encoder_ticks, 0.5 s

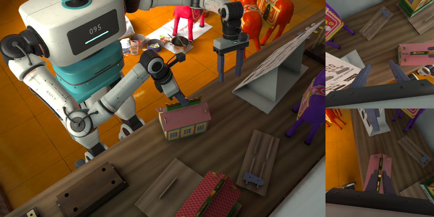R joints 59 -1 -57 96 -130 95 14, 451 139 174, 22 42 -88, 88 -48 -1, 19. L joints 68 63 -52 100 -100 94 10, 515 348 203, 25 -10 -96, -38 -93 0, 70. Torso joints 339. Base. Camera 865 -404 951, -44 45 -77, 72 70 0
2720,2037,1404,3135,566,3124,2203,19,2817,2760,1459,3180,908,3117,2157,70,339,0,0,2048

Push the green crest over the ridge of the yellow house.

2731,2044,1415,3155,580,3144,2212,36,2817,2760,1459,3181,908,3116,2158,70,339,0,0,2048
